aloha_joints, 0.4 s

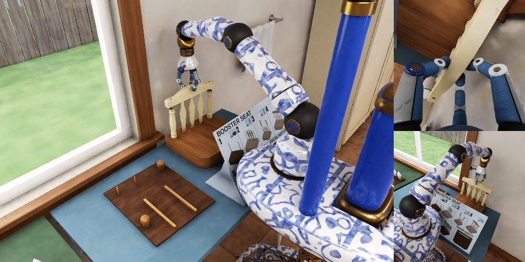R joints 7 51 -7 53 5 78 -10, 646 -111 267, -4 -1 -100, 100 -6 -4, 23, tips 0 -25 147, 14 9 144, -13 9 145. Torso joints 576. Base. Camera -248 779 867, 58 -60 -55, -73 -68 -3
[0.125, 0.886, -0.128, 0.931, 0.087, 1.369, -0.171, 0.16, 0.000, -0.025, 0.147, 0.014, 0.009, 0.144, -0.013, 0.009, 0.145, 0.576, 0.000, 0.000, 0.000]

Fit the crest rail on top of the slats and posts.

[0.125, 0.889, -0.127, 0.955, 0.087, 1.342, -0.172, 0.05, 0.000, -0.007, 0.139, 0.014, -0.001, 0.142, -0.014, -0.002, 0.142, 0.576, 0.000, 0.000, 0.000]
